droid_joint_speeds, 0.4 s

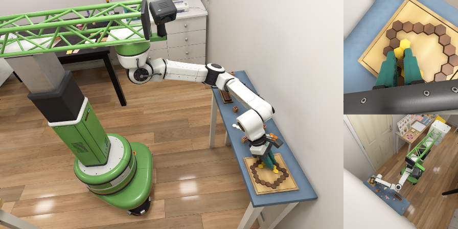R joints -16 70 84 90 -50 -65 145, 854 -346 35, 44 -38 -81, -65 -76 0, 16. Torso joints 343. Base. Camera 497 -766 834, -5 69 -73, 99 -4 -10

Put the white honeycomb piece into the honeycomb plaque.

[-0.01, 0.03, -0.02, 0.03, -0.03, -0.03, -0.01, 0.72, 0.000, 0.000, 0.000, 0.000]
